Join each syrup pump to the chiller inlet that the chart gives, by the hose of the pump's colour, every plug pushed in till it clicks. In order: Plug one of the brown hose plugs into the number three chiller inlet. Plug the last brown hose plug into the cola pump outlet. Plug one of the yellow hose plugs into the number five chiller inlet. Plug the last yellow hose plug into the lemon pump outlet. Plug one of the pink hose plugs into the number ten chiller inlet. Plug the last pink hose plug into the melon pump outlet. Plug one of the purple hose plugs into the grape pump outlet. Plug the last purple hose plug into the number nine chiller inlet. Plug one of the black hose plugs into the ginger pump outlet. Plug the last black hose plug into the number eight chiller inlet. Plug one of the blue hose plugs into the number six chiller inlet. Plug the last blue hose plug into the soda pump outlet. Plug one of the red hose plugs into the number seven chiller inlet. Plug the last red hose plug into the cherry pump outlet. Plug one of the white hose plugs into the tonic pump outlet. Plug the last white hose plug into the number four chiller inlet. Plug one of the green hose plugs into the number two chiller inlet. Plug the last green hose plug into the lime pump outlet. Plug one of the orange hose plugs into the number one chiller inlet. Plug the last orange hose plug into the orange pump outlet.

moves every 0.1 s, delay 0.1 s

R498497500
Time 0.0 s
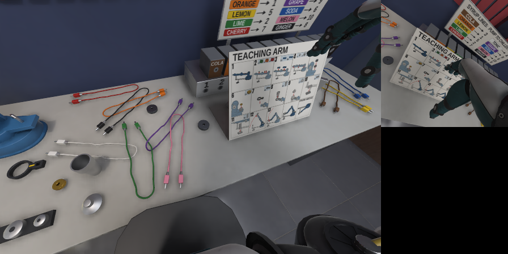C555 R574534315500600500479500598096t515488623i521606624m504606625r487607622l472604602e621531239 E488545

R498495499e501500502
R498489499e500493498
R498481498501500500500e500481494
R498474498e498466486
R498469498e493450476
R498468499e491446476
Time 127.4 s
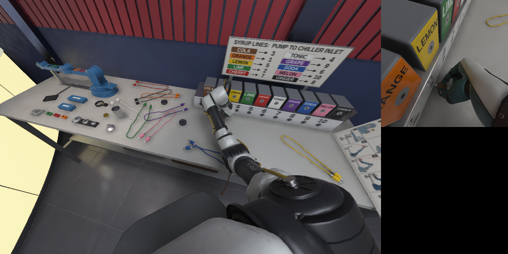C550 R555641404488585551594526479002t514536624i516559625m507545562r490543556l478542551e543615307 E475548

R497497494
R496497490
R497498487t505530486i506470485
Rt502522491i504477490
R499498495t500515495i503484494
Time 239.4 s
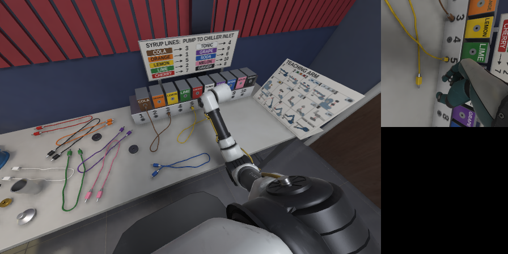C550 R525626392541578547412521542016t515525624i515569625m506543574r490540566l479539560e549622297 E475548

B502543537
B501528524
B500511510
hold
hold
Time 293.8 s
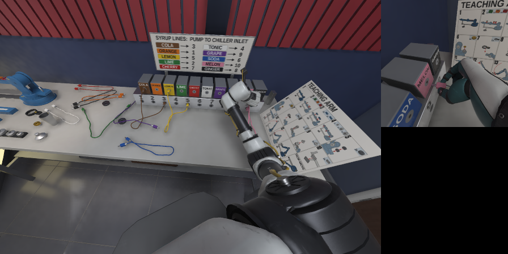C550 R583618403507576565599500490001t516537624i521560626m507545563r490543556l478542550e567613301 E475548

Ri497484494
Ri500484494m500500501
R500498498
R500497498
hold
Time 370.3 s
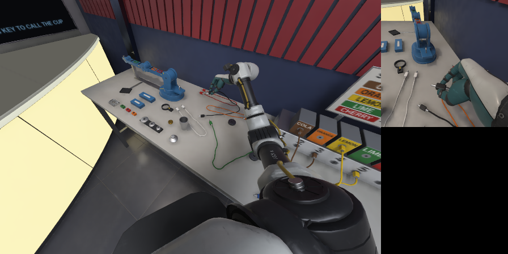C550 R530610410452587492474495596003t516533624i517557625m507545563r490543556l478542551e566597315 E475548

R522446495506501494500
R522446495507502495500
R522447495508503495500
R522447495508503495500
R522447495509504496500
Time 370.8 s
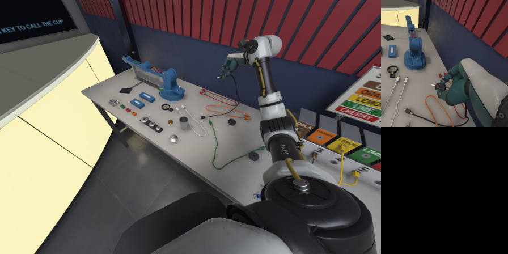C550 R542581408461592504475486596004t516532624i518557625m507545562r490543555l478542551e574586317 E475548

R522447494509505497500
R522447493510505497500
R522448492510506497500
R521448492511506498500
R519450492511506499500
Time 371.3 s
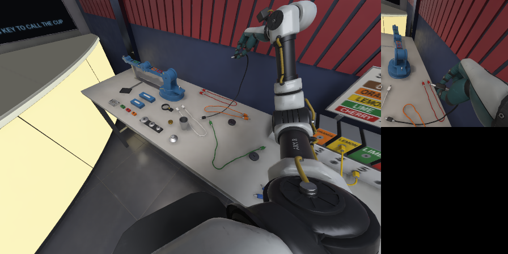C550 R553558407467592520481473594004t516532624i518557625m507545562r490543555l478542551e579576318 E475548

R516455492510505500500
R512461493509505501500
R508465494508504501500
R506467495508503502500t503514495
R504467495509502502500
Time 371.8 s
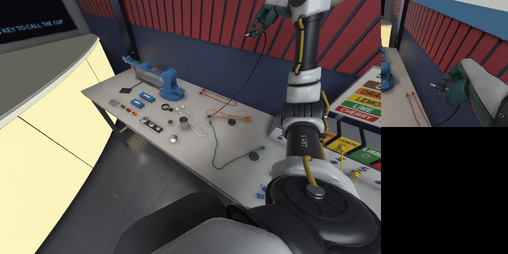C550 R562534404471587539490456589004t516532624i518557625m507545562r490543555l478542551e582569319 E475548

R503468495509502503500
R503467495509503503500
R503467495510503503500
R501467495510502503500
R501467495510501504500
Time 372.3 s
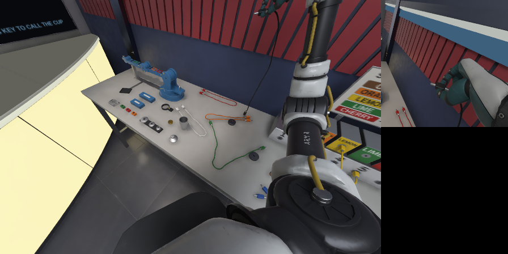C550 R564518403469578554496443582004t518533623i517557626m507545562r490543555l478542551e581565320 E475548

R500467495510501505500t500514496i501485494
R500468494511501505500
R500467494512501505500
R500464494514500506500
R499460494516499507500
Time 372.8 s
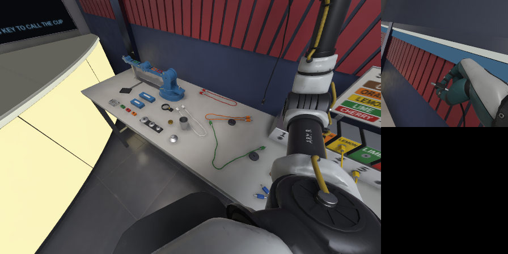C550 R565503402465565567503429570004t518532624i516557625m507545562r490543555l478542551e581562321 E475548

R499456494518499509500
R499451494521498511500t499514495
R498449493523497513500t499516495i503484494
R498451493524496513500t500519493i504481491m500500501
R499453493524495515500t500523491i504477489
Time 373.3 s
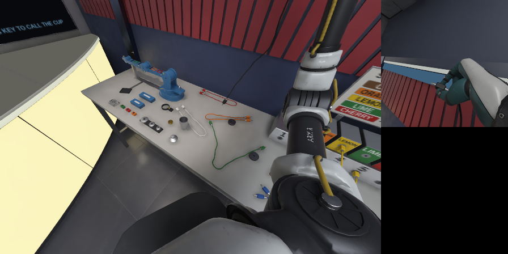C550 R565480400454534582514412544004t518532624i516557625m507545562r490543555l478542551e580560322 E475548

R499456494524494516500t500526490i502474487
R499466495519495514500t503529488i500472485
R499477497513496510500t506532485i504469483
R499488498507498506500t506530487i505473486
Rt504522492i504480491m500500499
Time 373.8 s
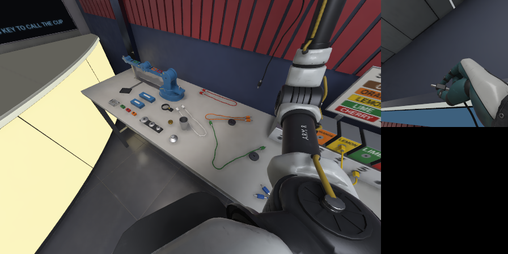C550 R564460398444494583533407515003t515532624i516556625m507545563r490543555l478542551e575560324 E475548

Rt502514496i502487495
hold
Rt501515495
hold
hold
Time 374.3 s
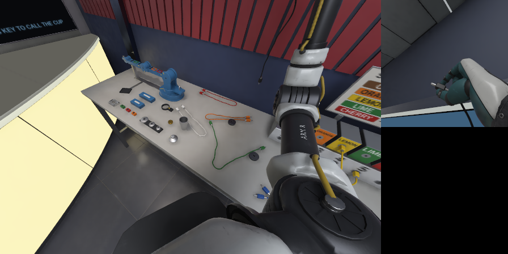C550 R564459398444490582535407513004t518532624i516556625m507545562r490543555l478542551e574560325 E475548

R498498497
hold
hold
hold
Rt499515495
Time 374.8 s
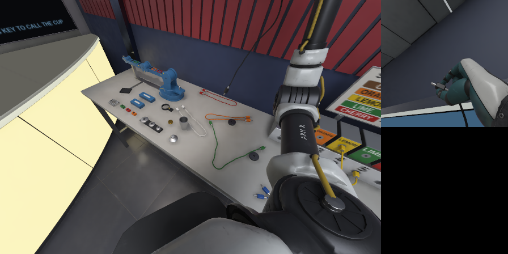C550 R564459398444490582535407513004t518532624i516556625m507545562r490543555l478542551e574560325 E475548

hold
R497498497
R487498495499497501500
R475498492498493502500
R461498489497490504500
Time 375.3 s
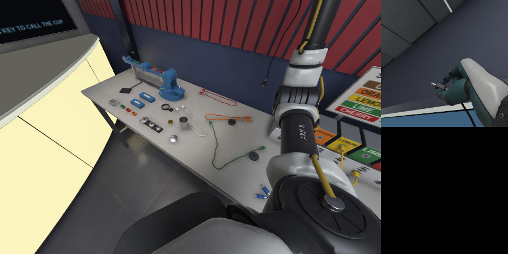C550 R562459397443490582536408514004t517532624i516557625m507545562r490543555l478542551e573561325 E475548

R453498487497488505500
R449499486496486506500
R449500484495485507500t499515495
R450501483494484508500
R450502483494484508500
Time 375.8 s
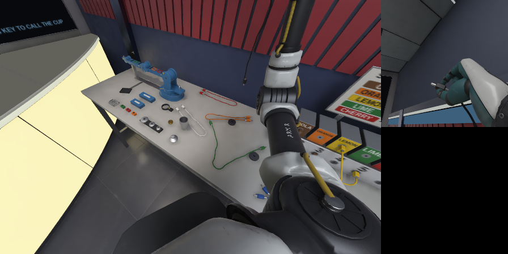C550 R540459391428489569540412527004t517532624i516557625m507545562r490543555l478542551e562564330 E475548

R450502483494483508500t500518494i503483493m500500501
R450502482493483509500t500515495i503486494
R450503481492483510500t500516495i503484494
R451504481491483510500t500515495i503486494
R451504480490482510500t500516495i502484494
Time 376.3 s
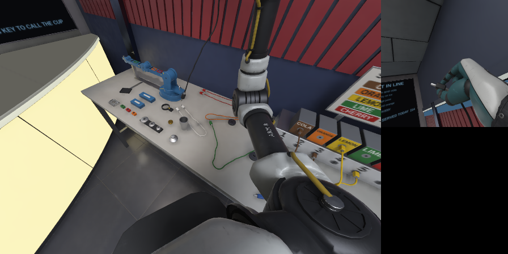C550 R515461383413483547542424549004t516532624i517557625m507545563r490543555l478542551e543568333 E475548

R452504480490481510500t500514495i501486494
R457504482490483509500
R466504485492486507500
R481501490495492504500
hold
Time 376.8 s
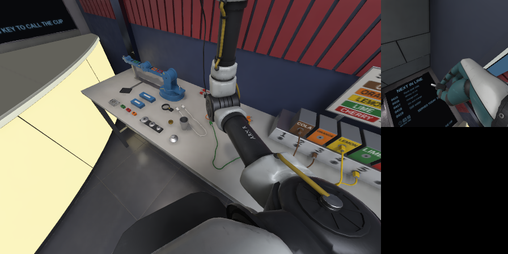C550 R493464374407474524535441572004t516532624i516557625m507545563r490543555l478542551e523571332 E475548

hold
R500498498
hold
hold
hold
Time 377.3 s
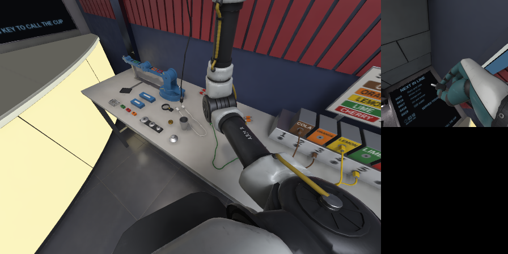C550 R491464373406473522534442574004t515532624i516557625m507545563r490543555l478542551e521572331 E475548

B498499499
B492496496
B485491492
B478487488
B472484484
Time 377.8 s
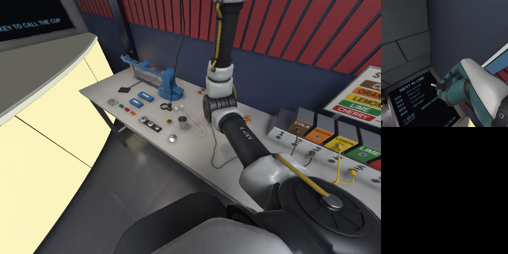C550 R491464373406473522534442574004t515532624i516557625m507545563r490543555l478542551e523572330 E475548

Rt502515495i502487495 B466481481
B461479479
B457476477
B454475475
B452473474
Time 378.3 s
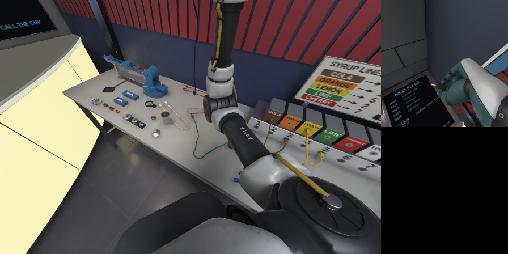C550 R491464373406473522534442574004t516532624i516557625m507545563r490543555l478542551e522572331 E475548

B450473473
B450473473
B450473473
B453474474
B456475476
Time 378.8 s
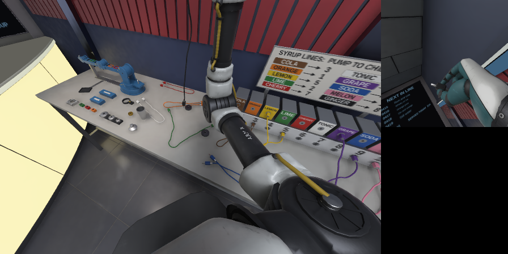C550 R491464373406473522534442574004t516532624i516557625m507545563r490543555l478542551e521572331 E475548

B460478478
B464480481
B469483483
B476486487
B483490490
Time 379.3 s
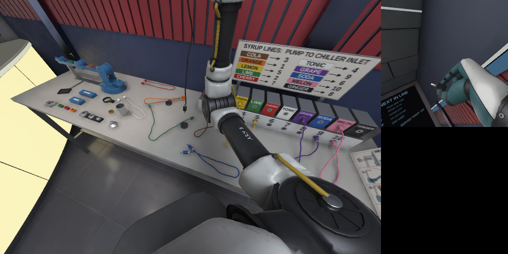C550 R491464373406473522534442574004t516532624i516557625m507545563r490543555l478542551e520572332 E475548

B490494494
B496497497
B497497498
B493494496
B488489493
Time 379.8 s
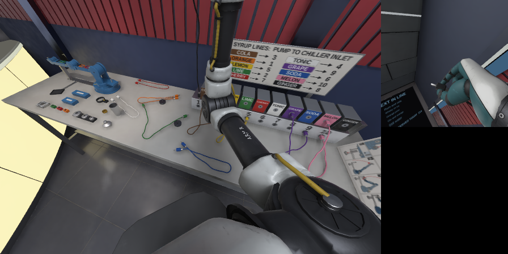C550 R490464373406473522534442574004t516532624i516557625m507545563r490543555l478542551e521571331 E475548

B484483489
B479479486
B475475484
B472473482
B469470479
